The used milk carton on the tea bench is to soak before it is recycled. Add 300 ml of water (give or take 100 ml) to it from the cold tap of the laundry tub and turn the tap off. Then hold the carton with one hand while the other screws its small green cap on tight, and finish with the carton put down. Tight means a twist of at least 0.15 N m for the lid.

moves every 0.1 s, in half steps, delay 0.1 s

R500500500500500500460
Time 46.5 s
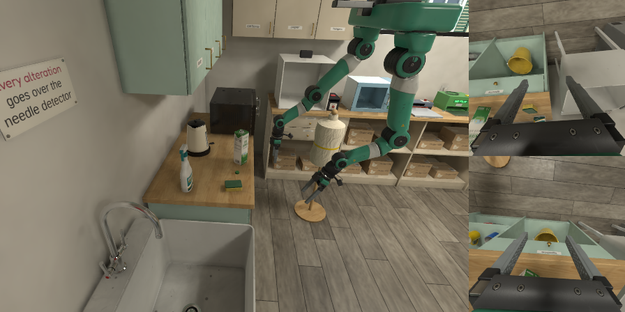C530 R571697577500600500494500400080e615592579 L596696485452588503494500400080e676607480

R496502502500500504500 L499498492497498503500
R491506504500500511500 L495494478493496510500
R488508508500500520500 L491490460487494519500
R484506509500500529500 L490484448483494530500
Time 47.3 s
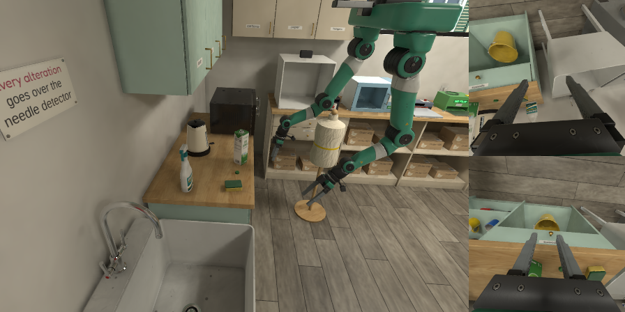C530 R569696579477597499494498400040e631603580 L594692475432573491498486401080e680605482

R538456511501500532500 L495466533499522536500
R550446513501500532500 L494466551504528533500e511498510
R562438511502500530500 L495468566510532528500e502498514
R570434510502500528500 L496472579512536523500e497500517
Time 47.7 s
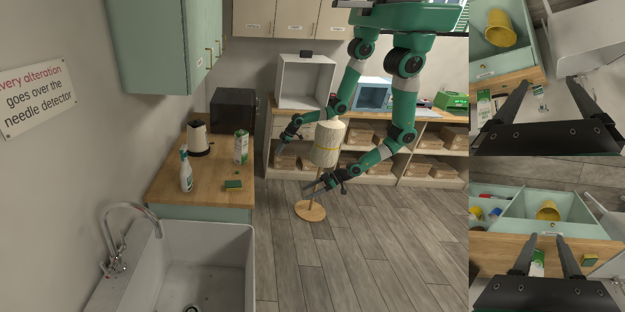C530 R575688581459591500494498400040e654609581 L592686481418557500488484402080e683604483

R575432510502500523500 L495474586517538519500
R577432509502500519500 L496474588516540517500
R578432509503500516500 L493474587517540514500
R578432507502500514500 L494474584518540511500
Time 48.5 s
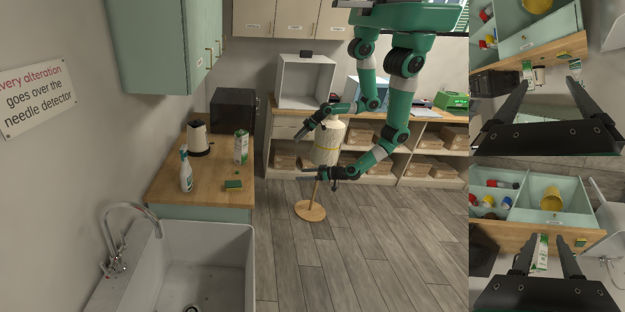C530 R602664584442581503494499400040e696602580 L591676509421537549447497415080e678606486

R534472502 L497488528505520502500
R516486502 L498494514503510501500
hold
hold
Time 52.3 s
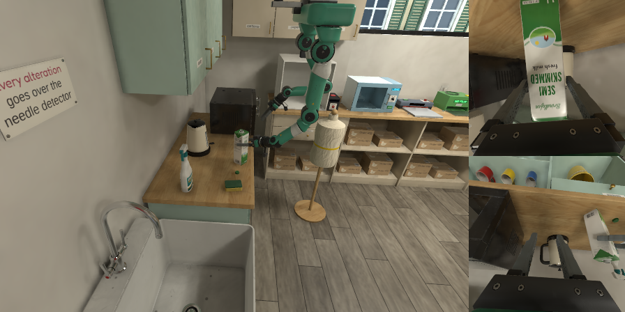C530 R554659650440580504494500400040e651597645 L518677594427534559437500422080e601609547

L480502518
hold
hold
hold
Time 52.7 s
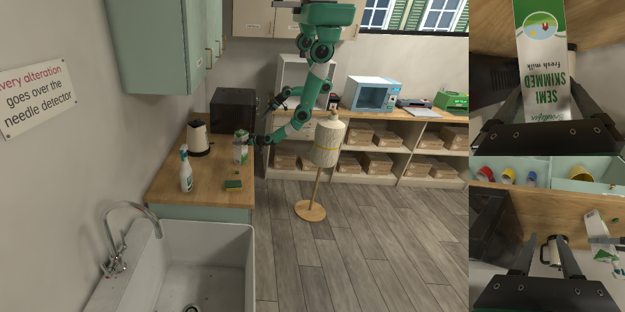C530 R554659650440580504494500400040e651597645 L513677598427534559437500422080e595609549

hold
L500500500500500500460
L500500500500500500460
L500500500500500500460
L500500500500500500460
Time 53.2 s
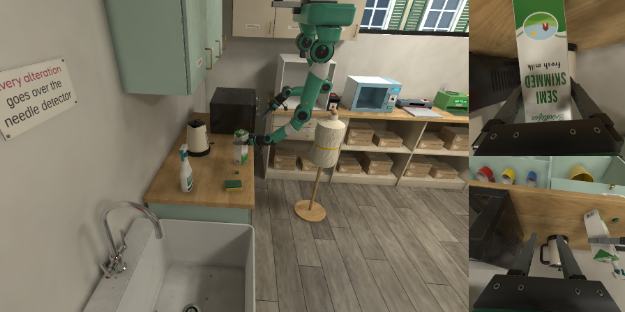C530 R554659650440580504494500400040e651597645 L513677598427534559437500422071e595609549

L500500500500500500490
L500500500500500500490
R494496501501500502500 L500494500500500500490
R483486501500500504500 L500480500500500500490
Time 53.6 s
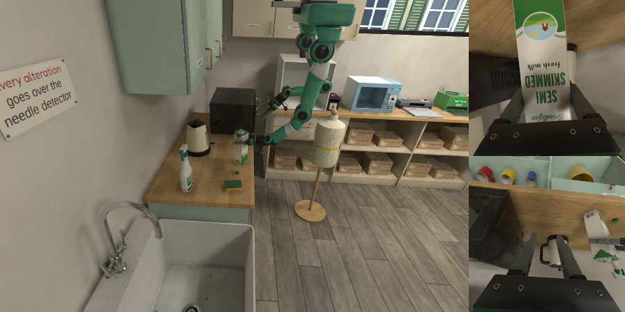C530 R554659650440580504494500400040e651597645 L513677598427534559437500422067e595609549

R468474501500500509500 L497462499
R454464501499500513500 L492442497499498503500
R444456503501500517500 L475426487499490507500
R440450503502500519500 L449416475497478517500
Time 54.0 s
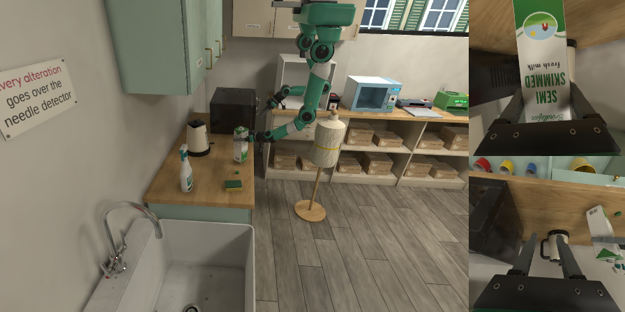C530 R549655650436577504494500400040e649598644 L512670598426535558438499422067e600609548

R443450504502500519500 L427412469496468520500
R444452503501500517500 L419412471495464518500
R449454503501500517500 L419412482497468512500
R449454503501500517500 L426412501498474505500
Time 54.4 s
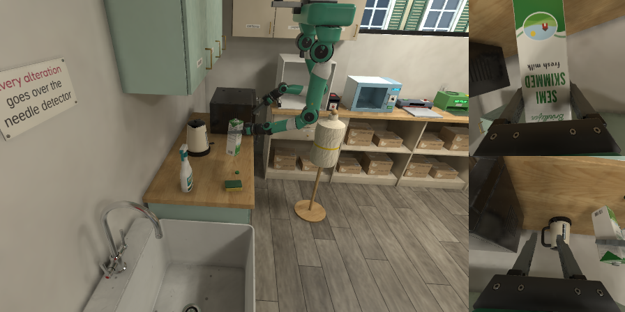C530 R539646650428569504494500400040e645600645 L500655593414528543453491412067e604609547

R451454502501500517500 L433412521500484500500
R448452501501500517500 L449412552503496492500
R448448501501500517500 L465414577504510489500
R446446502501500517500 L486418601506522489500
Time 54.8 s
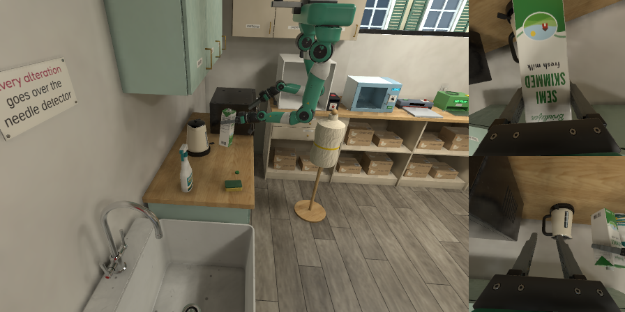C530 R530638651421562505494500400040e640603645 L489640597411529535461492408067e599609549

R447444504502498519500 L505426614506530489500
R446446502502498519500 L523430619504538489500
R449446503501500517500 L534434619505542491500
R457452502500500515500 L535446598504538494500
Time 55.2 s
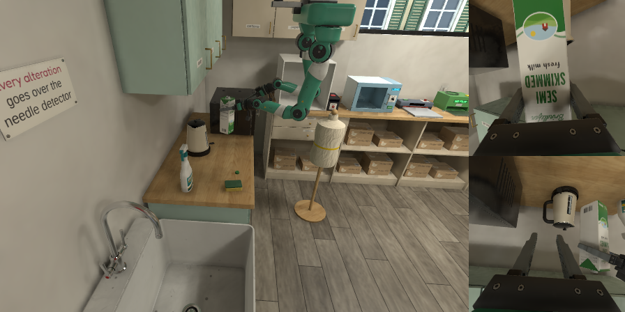C530 R521628651415553505495501400040e634605645 L490627617421533551445497416067e592608553

R468462501500500511500 L529462575503530497500
R483478501 L519480542502518499500
R491490500500500504500
L503498503500504500500
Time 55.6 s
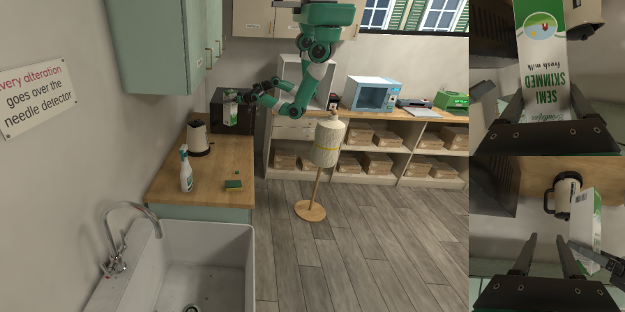C530 R515622651412548505495501400040e629606646 L494621629431534564432500426067e588607557

hold
hold
hold
hold
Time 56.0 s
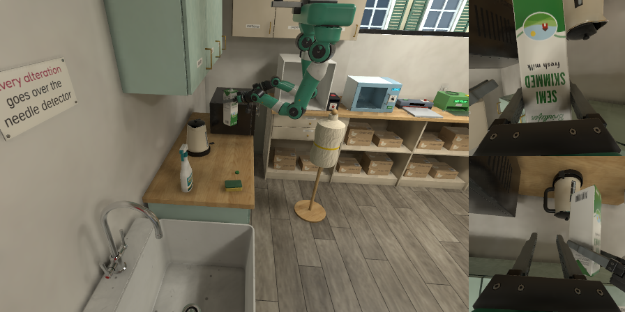C530 R515622651412547505495500400040e629606646 L495621629432534565431500427067e588607556

hold
B500502501
B502509503
B504519508
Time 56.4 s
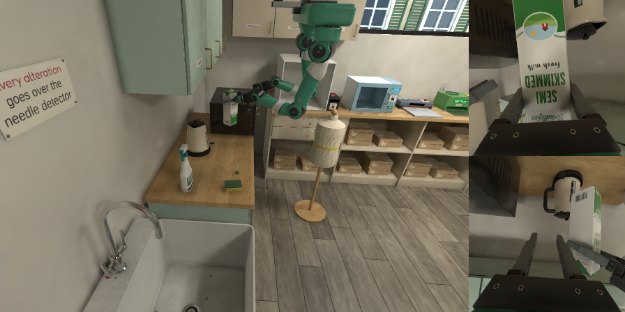C530 R515622651412547505495500400040e629606645 L495621629431534564432500427067e588607556

B507530512
L499500498 B509541517
B511550520
B513558524
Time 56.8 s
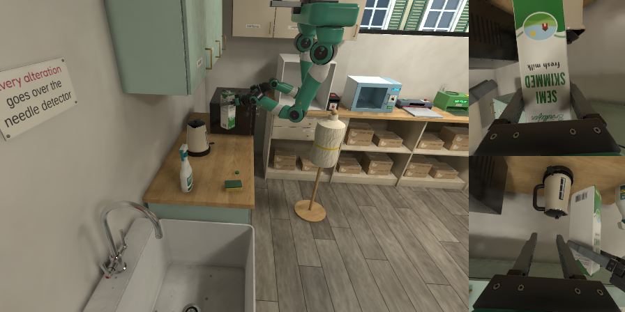C530 R510622635412547501499500400040e625606636 L490621612429534562434500425067e586607545

B514563526
B515568528
B515571529
B515572529
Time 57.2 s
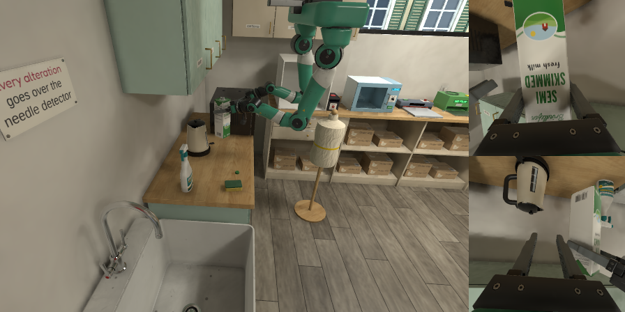C530 R500622602412547495506500400040e615606612 L482621578425534556440500420067e583607520

B515571529
B515568528
B514563526
B513557524
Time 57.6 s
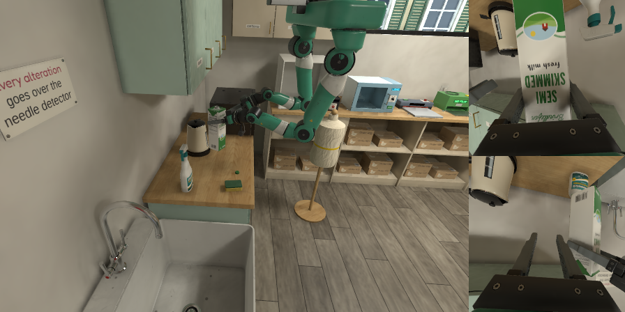C530 R493622566413547488514500401040e607606585 L477621540421534550446500416067e582607490

B511550521
B509541517
B507531512
B505520508
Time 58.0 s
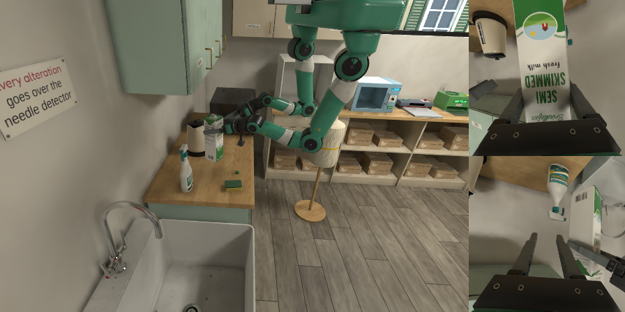C530 R490622540413547483519500402040e602606564 L475621514418534546451500413067e583607468

B503510504
B503506503
B506511505
B511522510
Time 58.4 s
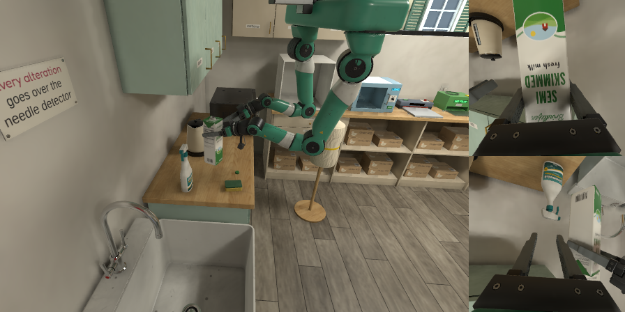C530 R489622535414547482521500402040e600606559 L475621508417534545453500412067e583607462

B516533514
L499500498 B521541518
B525549522
B528555525
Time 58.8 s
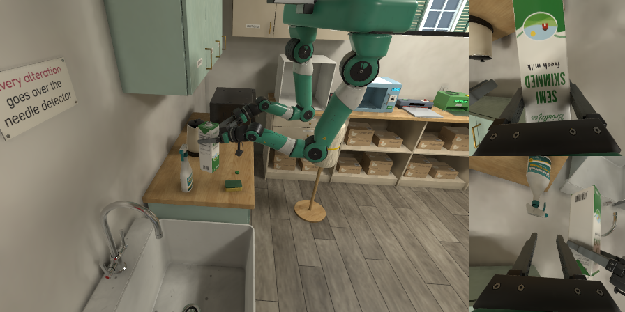C530 R484622516414547478525500403040e595606547 L471621489415534541456500410067e582607450

B531561527
B532564528
B533565529
B533565529
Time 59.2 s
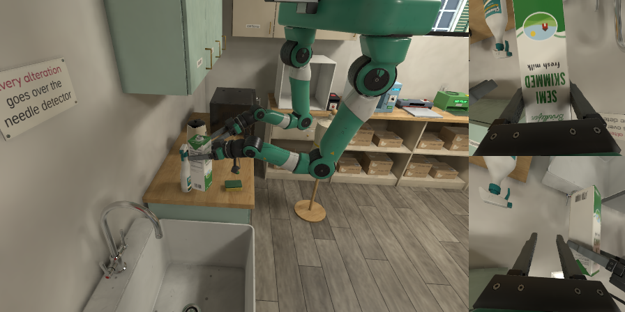C530 R476622481416547472532500405040e586606521 L465621453413534535463500407067e579607424

B532564528
B531561527
B528556525
B525550522
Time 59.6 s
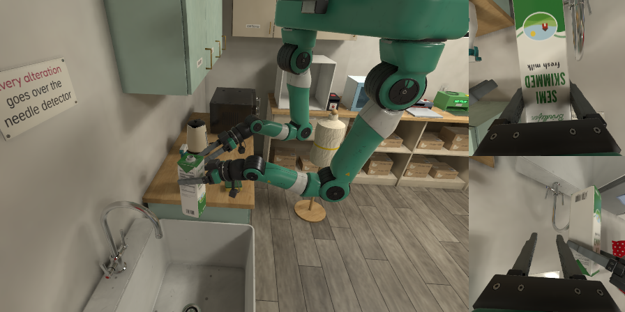C530 R472622445419547466539500408040e577606493 L463621416410534528470500405067e578607395

B522543519
B518534515
B513525512
B508515507
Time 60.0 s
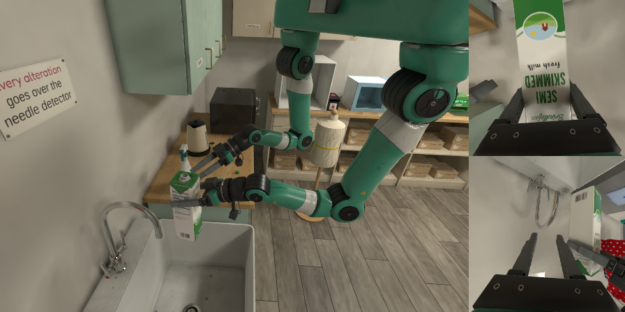C530 R470622421421547462544500410040e573606473 L463621392409534523475500403067e579607375

hold
hold
hold
hold
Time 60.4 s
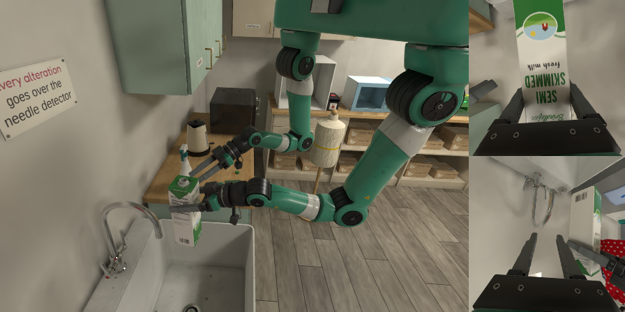C530 R470622418421547461545500410040e572606469 L463621388409534522476500403067e580607371

hold
hold
R500506500 L500504500
R500512500e500512500 L500512500e500512500
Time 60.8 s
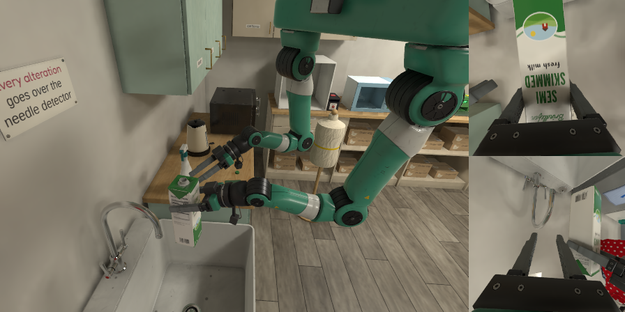C530 R470622418421547461545500410040e572606469 L463621388409534522476500403067e580607371

R500524500e500524500 L500524500e500524500
R500532500e500538500 L500534500e500536500
R500540500e500544500 L500540500e500544500
R500548500e500548500 L500548500e500548500
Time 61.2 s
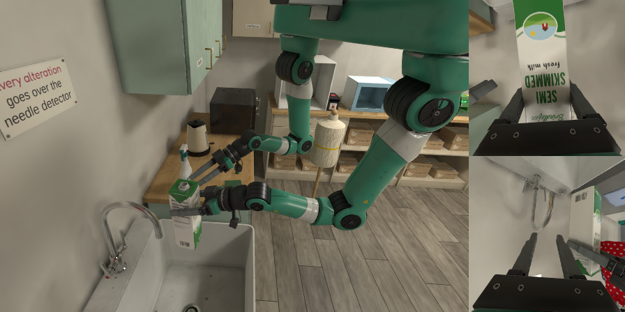C530 R470627418421547461545500410040e572610469 L463625388409534522476500403067e580610371

R500558500e501550502 L500558500e500552500
R500564500e503550501 L500564500e502552499
R500560500e503550501 L500560500e502552499
R500554500e500550500 L500552500e500552500
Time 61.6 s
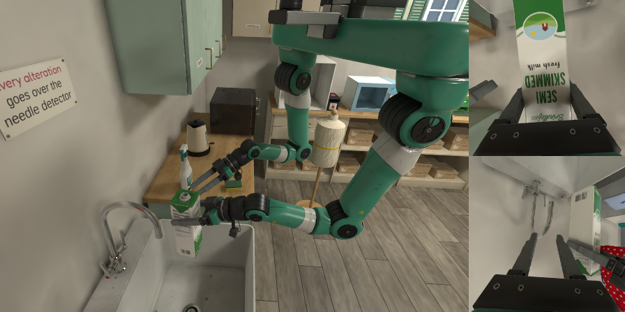C530 R470637418421547461545500410040e572618469 L463635388409534522476500403067e580619371

R500552500e500552500 L500552500e500552500
R500552500e500552500 L500552500e500552500
R500550500e500552500 L500550500e500552500
R500550500e500552500 L500550500e500552500
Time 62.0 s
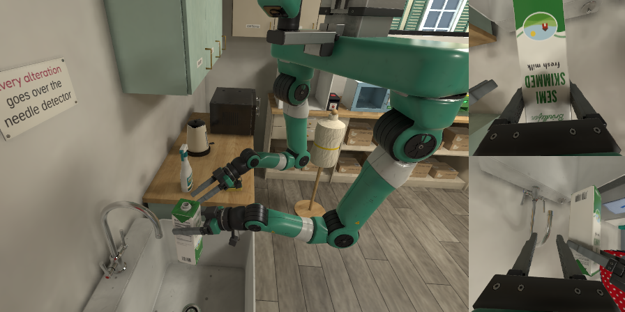C530 R470646418421547461545500410040e572627469 L463645388409534522476500403067e580628371

R500552500e500552500 L500552500e500552500
R500552500e500552500 L500552500e500552500
R500550500e500552500 L500550500e500552500
R500552500e500552500 L500552500e500552500
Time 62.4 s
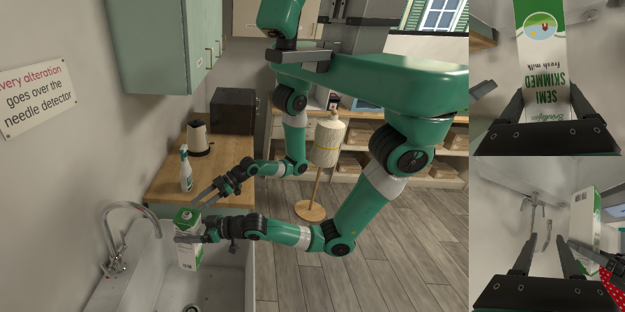C530 R470655418421547461545500410040e572636469 L463654388409534522476500403067e580637371

R500552500e500552500 L500550500e500552500
R500552500e500552500 L500550500e500552500
R500552500e500552500 L500552500e500552500
R500550500e500552500 L500552500e500552500
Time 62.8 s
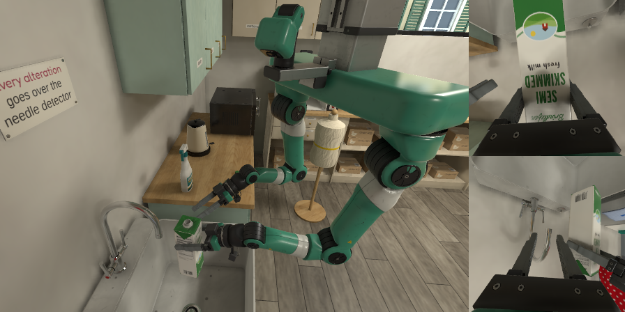C530 R470664418421547461545500410040e572645469 L463662388409534522476500403067e580646371

R500552500e500552500 L500554500e500552500
R500550500e500552500 L500550500e500552500
R500552500e500552500 L500552500e500552500
R500554500e500552500 L500552500e500552500
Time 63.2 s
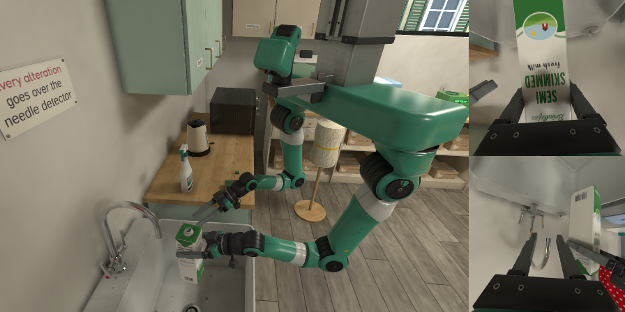C530 R470673418421547461545500410040e572654469 L463672388409534522476500403067e580655371

R500550500e500552500 L499550498e500552500
R500552500e500552500 L499552498e500552500
R500550500e500552500 L500550500e500552500
R500554500e500552500 L500552500e500552500
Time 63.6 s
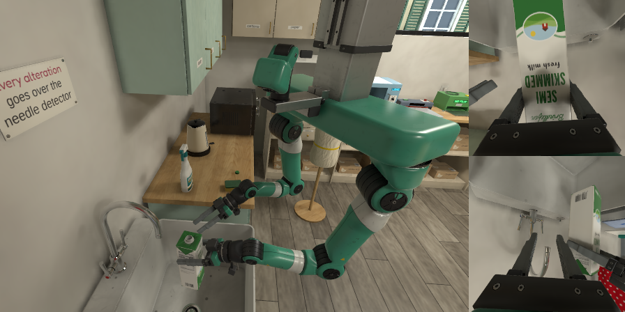C530 R470682418421547461545500410040e572663469 L463681388409534522476500403067e580664371

R500552500e500552500 L500552500e500552500
R500550500e500552500 L500550500e500552500
R500550500e500552500 L500550500e500552500
R500550500e500552500 L500550500e500552500
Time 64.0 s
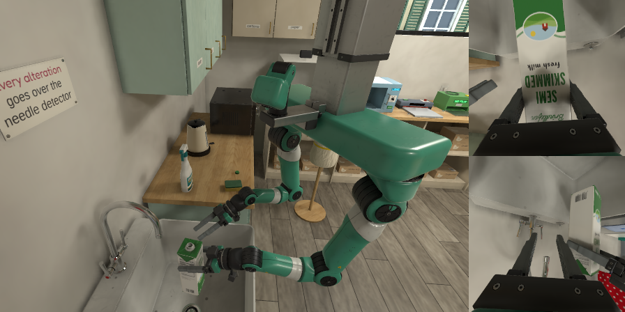C530 R470691418421547461545500410040e572672469 L463690388409534522476500403067e580673371

R500550500e500552500 L500550500e500552500
R500546500e497552499 L500546500e500552500
R500538500e497550497 L500536500e498548501
R500528500e497538499 L500526500e498536501
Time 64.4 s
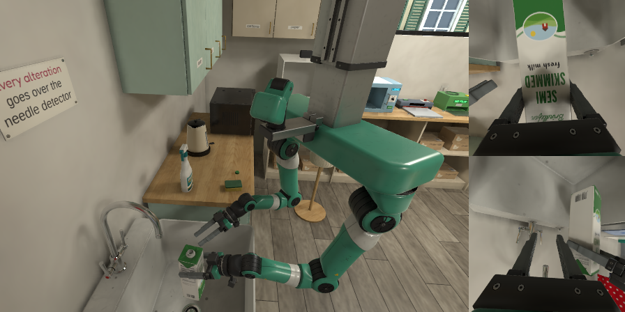C530 R470699418421547461545500410040e572681469 L463698388409534522476500403067e580682371

R500516500e497522499 L500516500e500522500
hold
hold
hold
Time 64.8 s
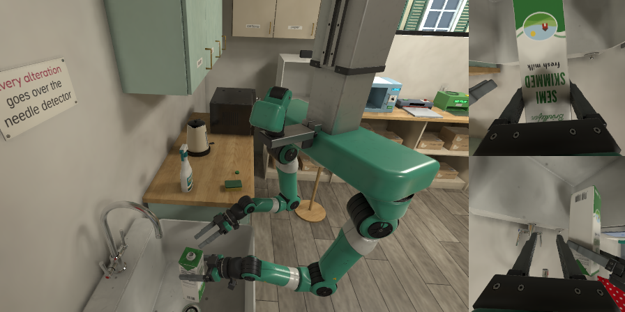C530 R470702418421547461545500410040e572686469 L463701388409534522476500403067e580687371

R474496496498502501500 L489498505
R446492492495504504500 L476494511
R407482487492506506500 L460490518
R383478489491508509500 L448486521
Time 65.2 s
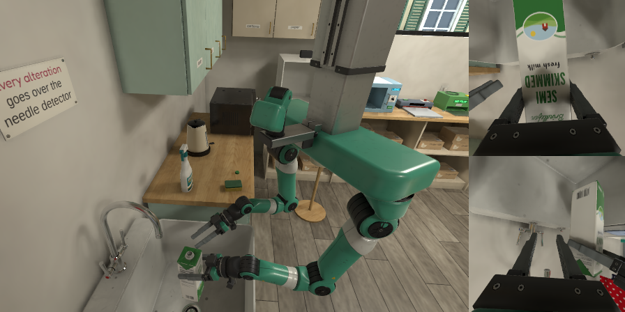C530 R465701417420545461543499410040e569687467 L460700389409534522476500403067e578687371

R369472496490510507500 L443488525
R365472502492510506500 L441488524500498500500
R364470509491510504500 L448492521
R367472516493510503500 L456494520
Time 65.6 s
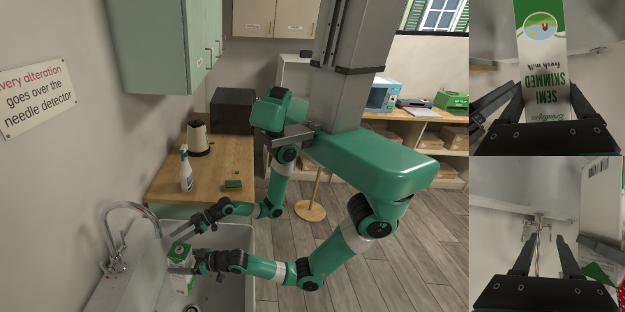C530 R442697416416540463539496408040e552689459 L451698393408534522477500403067e569684373

R368470524494510501500 L464496518
R371470530493512499500 L466496517
R371472534495512498500 L465500516
R372480533495510498500 L465500516
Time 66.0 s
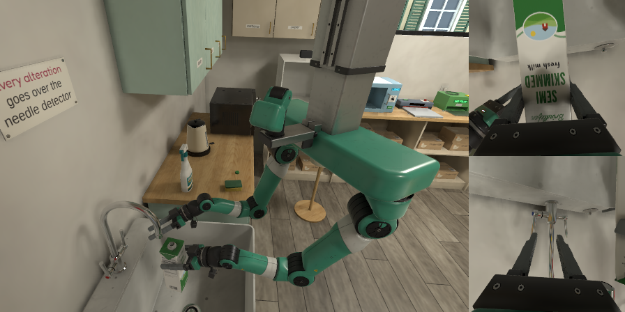C530 R419692420414538466533492406040e532686454 L444697396408534521477500403067e562680375

R383498518497506497500 L465500516
R394516497 L465498516
R411530483499502498500 L467500515
R426532476 L467500515
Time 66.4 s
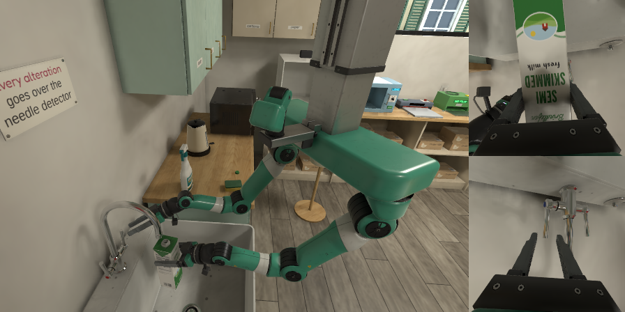C530 R399692422413538468530489405040e514678452 L438697399408534521477500403067e556676376

R444526479 L473500512
R462520484 L478500510
R479512492 L489500505
hold
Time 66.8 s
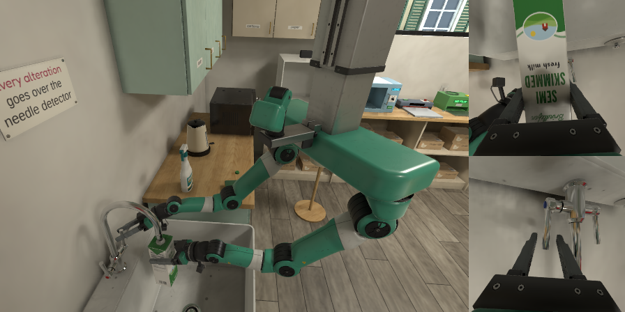C530 R389696419413538469529489405040e503670450 L433697401408534521477500403067e550672378

hold
hold
R500500500500500500460
hold
